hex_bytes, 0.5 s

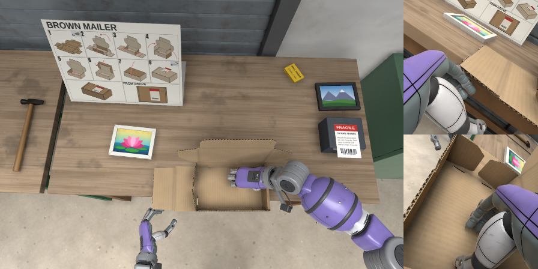R 142 916 108, 2 100 0, -99 2 17, 46, tips 15 16 124, 21 75 125, 4 79 125, -13 78 122. L -116 956 9, 62 54 56, 67 0 -74, 42, tips 15 -18 125, 20 -75 126, 4 -76 125, -12 -76 122. Base. Camera 1784, 0 95 30, 100 0 0

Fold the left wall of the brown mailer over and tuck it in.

8008008008008008007438008008008038237FB80C7E27FF800800800ACC80A6C76CC74F8FD8FE800800800800800800800800800800800800800800800
